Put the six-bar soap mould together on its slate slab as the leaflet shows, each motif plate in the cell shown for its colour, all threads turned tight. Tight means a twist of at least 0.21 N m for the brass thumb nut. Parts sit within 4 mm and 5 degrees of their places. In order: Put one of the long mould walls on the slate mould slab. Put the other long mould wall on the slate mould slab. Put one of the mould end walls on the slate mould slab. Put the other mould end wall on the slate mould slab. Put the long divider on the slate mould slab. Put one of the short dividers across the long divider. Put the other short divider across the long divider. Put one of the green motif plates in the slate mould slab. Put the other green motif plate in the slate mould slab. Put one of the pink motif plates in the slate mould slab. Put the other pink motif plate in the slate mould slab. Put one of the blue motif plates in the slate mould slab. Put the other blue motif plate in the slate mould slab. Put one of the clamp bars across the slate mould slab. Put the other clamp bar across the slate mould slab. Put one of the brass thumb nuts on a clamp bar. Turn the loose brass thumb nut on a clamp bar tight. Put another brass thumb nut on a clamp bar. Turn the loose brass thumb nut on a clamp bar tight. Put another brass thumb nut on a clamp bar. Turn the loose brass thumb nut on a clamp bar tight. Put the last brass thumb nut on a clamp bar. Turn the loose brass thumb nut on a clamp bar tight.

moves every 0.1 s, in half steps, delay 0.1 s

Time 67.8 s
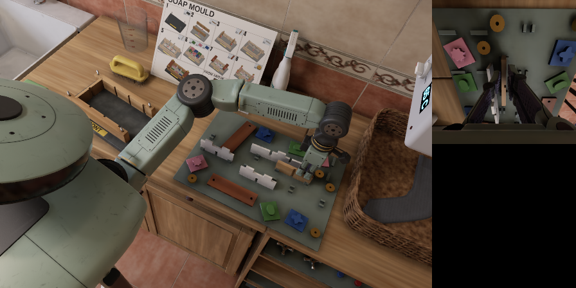C555 R583711373500600500454500411015e498664400

R500520500
R500510500
R500504500
hold
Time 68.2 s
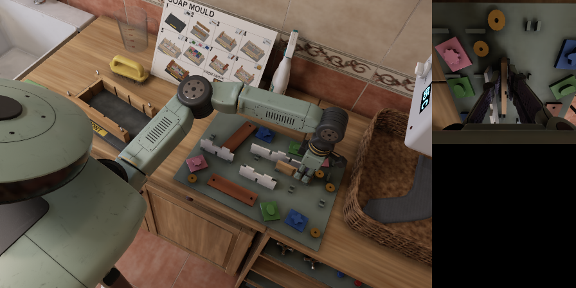C555 R583716373500600500454500411015e498666401

R500500500500500500485
hold
R500500500
hold
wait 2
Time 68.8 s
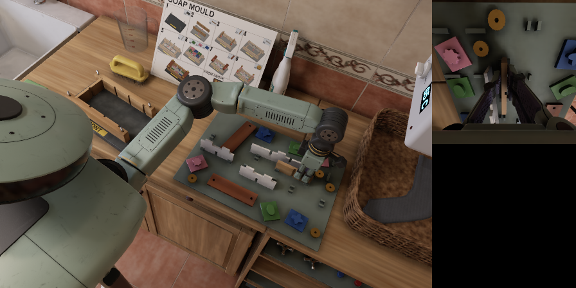C555 R583716373500600500454500411010e498666401

hold
hold
hold
hold
R500482500
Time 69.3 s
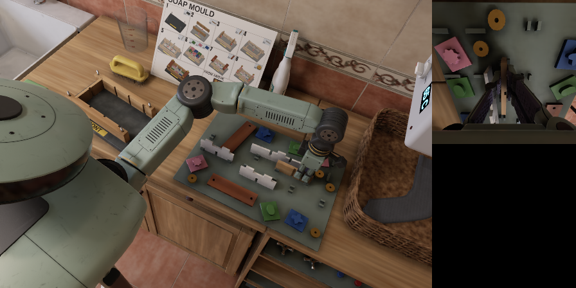C555 R583716373500600500454500411009e498666401

R500458500
R498430500
R490418502500502500500
R454426513500514500500
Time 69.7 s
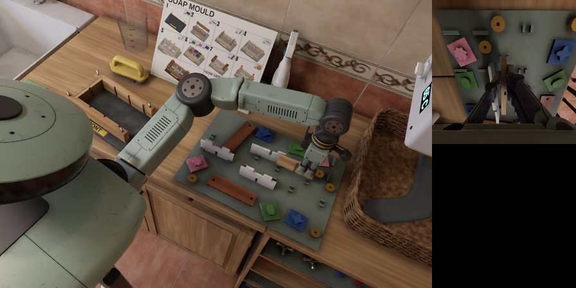C555 R583705373500600500454500411009e498663399

R415448523500528500500
R387470532500538500500
R379486534500542502500
R379494534500542504500
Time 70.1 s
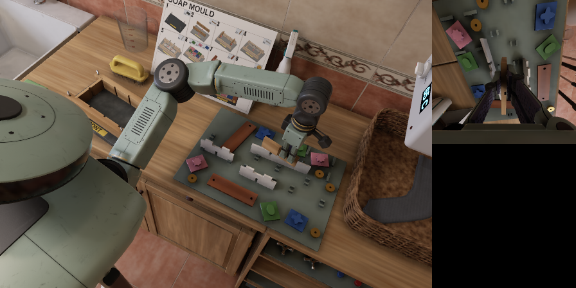C555 R564695378502600501436502423009e484657406

R377496534498542504500e395524545
R377496534498542504500e395528537
R375496536500544502500e379506522
R377494534500544502500e374504512
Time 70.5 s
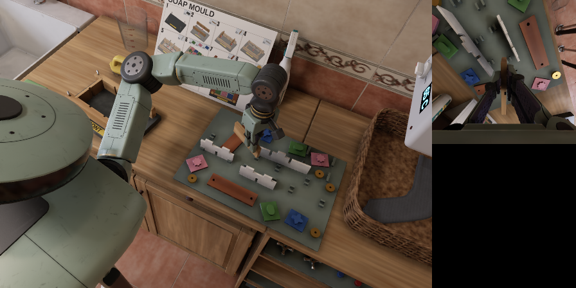C555 R538694386501600500415501447009e460661416

R377494534500544502500e372498498
R377496536498544504500e370498488
R375494534498544504500e363496474
R375494534498544502500e363496460
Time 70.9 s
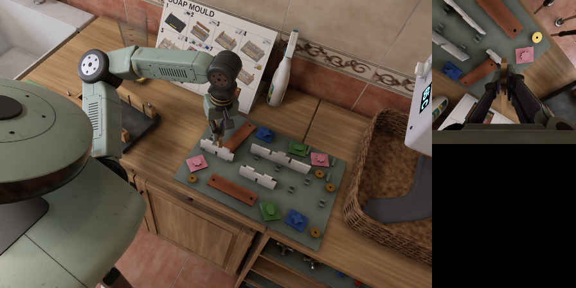C555 R511693393501600500403501477009e432661416

R377494534500542502500e366496448
R373494534500544502500e368496434
R377496534500544502500e377496422
R379496534500542502500e387498414
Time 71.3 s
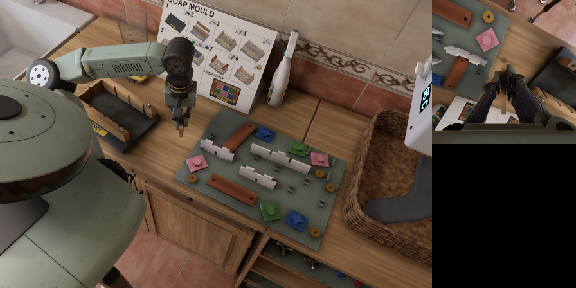C555 R485692401501600500400501509009e402661405

R377496534500542502500e393494399
R375498534500544502500e407496395
R381500532500542502500e423504402
R393510529500538502500e439508414
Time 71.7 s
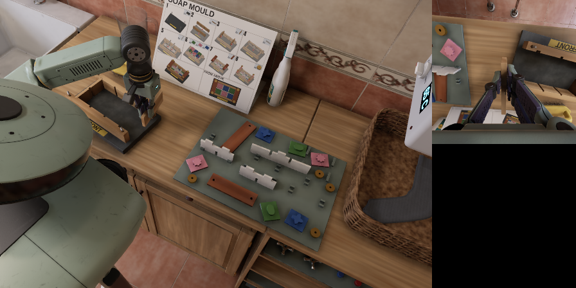C555 R461691407501600500407501537009e379660385

R411522525500530502500e454518433
R443532518500518502500e471524463
R476536509e484524487
R494528502e492516496
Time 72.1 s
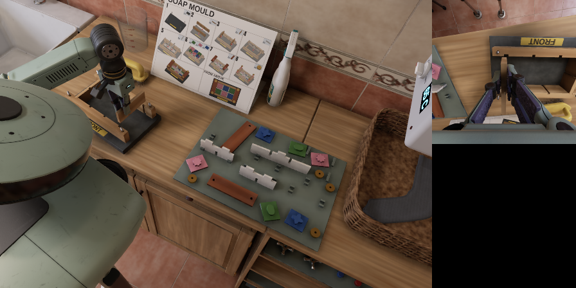C555 R442696413500600499418501557009e368664371

R498516500e496508498
hold
R500504500
hold
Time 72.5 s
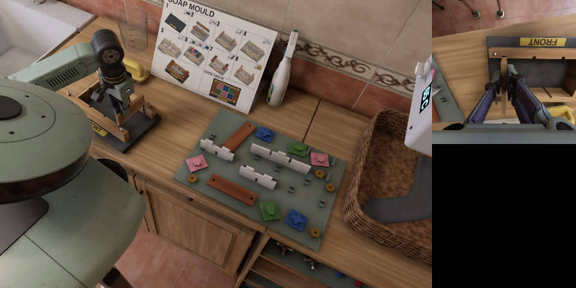C555 R441699413500600500418500557009e367667370

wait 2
R500502500
R500506500
R500510500
R498512500
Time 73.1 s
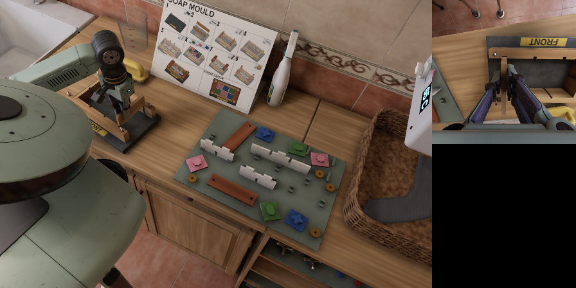C555 R441700413500600500418500557009e367667370

R498512500
R500510500
R500510500
R500512500500500498500
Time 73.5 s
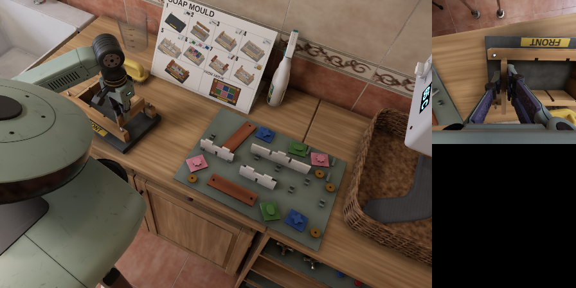C555 R441703413500600500418500557009e366669370

R500512500
R500510500
R500510500
R500512500
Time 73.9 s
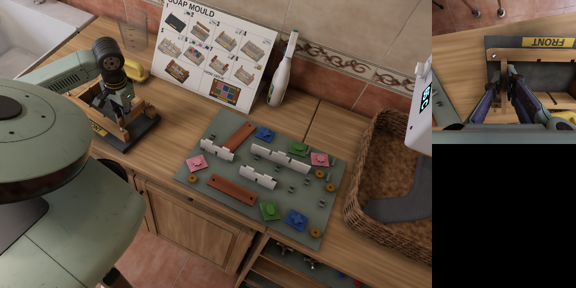C555 R441705413501600499418501557009e366671370

R500512500e500494494
R500510500e500488490
R500510500e500488490
R500512500e500488490
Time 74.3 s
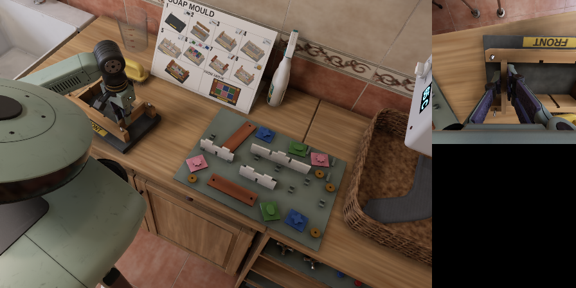C555 R441707413500600499418501557009e366670369

R500510500e500490492
R500510500e500492492
R500512500
R500510500
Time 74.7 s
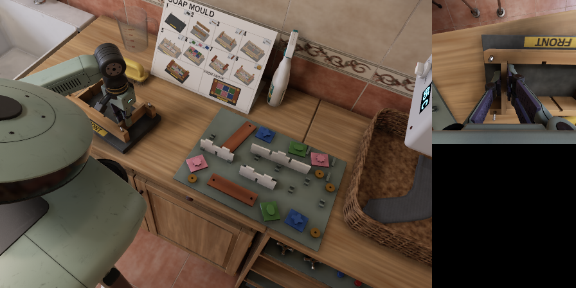C555 R441710413501600499418501557009e365668367

R500510500
R500510500
R500510500
hold
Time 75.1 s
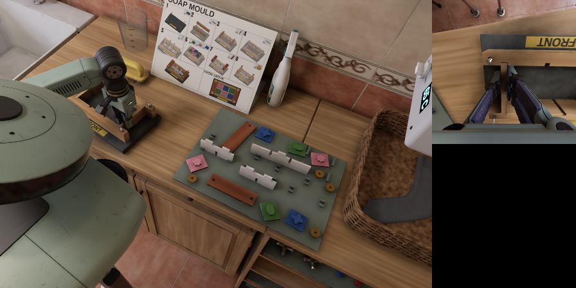C555 R441712413501600500418501557009e365669367

R500500500
hold
hold
hold
hold
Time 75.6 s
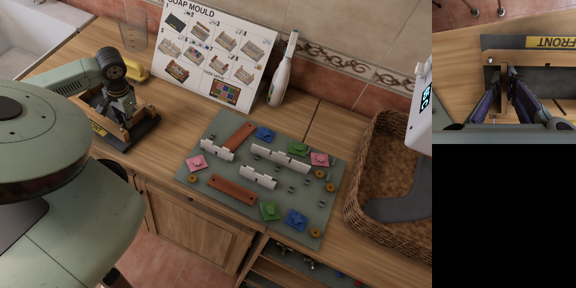C555 R441712413501600500418501557009e365669367

hold
R500500500500500500515
hold
hold
hold
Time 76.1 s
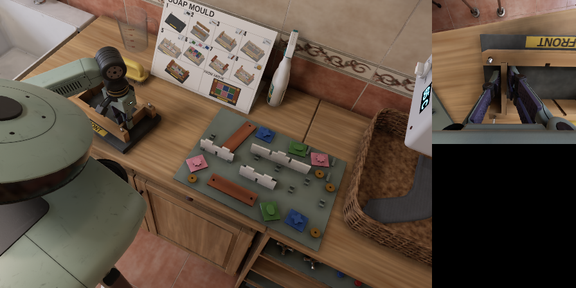C555 R441712413501600499418501557020e365669367

hold
hold
R500480500
R502456500
